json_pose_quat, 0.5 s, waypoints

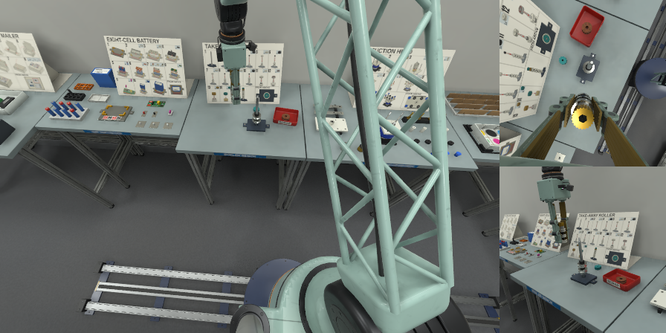R 789 334 204, 1 1 -100, -97 -23 -1, 42. Camera 49 215 788, 53 4 -85, 8 -100 0
{"arm": {"position": [0.789, 0.334, 0.204], "rotation": [0.008, -0.786, 0.619, -0.001], "gripper": 0.042}}

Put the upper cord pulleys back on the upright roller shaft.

{"arm": {"position": [0.803, 0.250, 0.258], "rotation": [0.000, -0.777, 0.629, 0.001], "gripper": 0.031}}
